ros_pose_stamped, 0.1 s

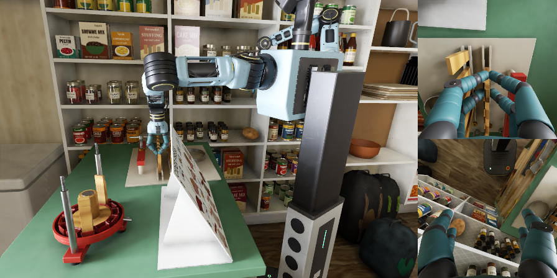R 376 -166 358, 0 0 -100, 0 100 0, 112, tips 19 -66 131, 19 66 131, -19 66 131, -19 -66 131. L 404 400 122, 0 0 -100, 41 91 0, 0, tips 18 8 128, 19 -4 128, -19 -11 130, -19 10 130. Base. Camera -519 825 507, 76 -57 -31, -59 -81 3
right_pose: {position: {x: 0.3759, y: -0.1660, z: 0.3581}, orientation: {x: 0.000, y: -1.000, z: 0.000, w: 0.001}}
right_gripper: {position: 0.1117}
right_thumb: {thumb_x: 0.0186, thumb_y: -0.0658, thumb_z: 0.1312}
right_index: {index_x: 0.0186, index_y: 0.0657, index_z: 0.1312}
right_middle: {middle_x: -0.0186, middle_y: 0.0657, middle_z: 0.1312}
right_ring: {ring_x: -0.0186, ring_y: -0.0657, ring_z: 0.1312}
left_pose: {position: {x: 0.4044, y: 0.3999, z: 0.1224}, orientation: {x: 0.211, y: 0.977, z: -0.001, w: 0.002}}
left_gripper: {position: 0.0000}
left_thumb: {thumb_x: 0.0184, thumb_y: 0.0083, thumb_z: 0.1285}
left_index: {index_x: 0.0186, index_y: -0.0042, index_z: 0.1277}
left_middle: {middle_x: -0.0186, middle_y: -0.0107, middle_z: 0.1304}
left_ring: {ring_x: -0.0186, ring_y: 0.0095, ring_z: 0.1304}
base: {forward: 0.0000, left: 0.0000, turn_left: 0.000}

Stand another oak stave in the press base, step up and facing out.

right_pose: {position: {x: 0.3758, y: -0.1661, z: 0.3581}, orientation: {x: 0.000, y: -1.000, z: 0.000, w: 0.001}}
left_pose: {position: {x: 0.4033, y: 0.4011, z: 0.1605}, orientation: {x: 0.254, y: 0.967, z: -0.002, w: 0.001}}
left_gripper: {position: 0.0055}
left_thumb: {thumb_x: 0.0183, thumb_y: 0.0122, thumb_z: 0.1301}
left_index: {index_x: 0.0186, index_y: -0.0096, index_z: 0.1293}
left_middle: {middle_x: -0.0186, middle_y: -0.0081, middle_z: 0.1290}
left_ring: {ring_x: -0.0186, ring_y: 0.0071, ring_z: 0.1291}
base: {forward: 0.0000, left: 0.0001, turn_left: 0.000}
